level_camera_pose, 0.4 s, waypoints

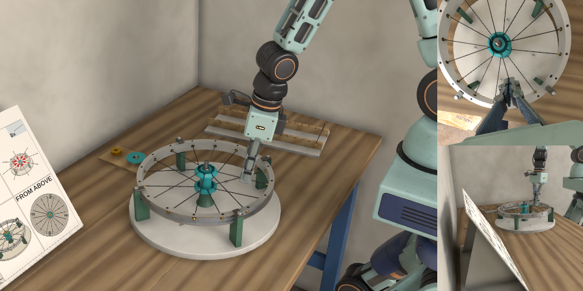R 83 645 951, -16 99 2, 14 0 99, 0. Base. Camera 752, 2 51 86, 100 -3 0
R521661488484599502514500599000 B500500500

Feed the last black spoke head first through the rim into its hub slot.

R520661488484599502514500599012
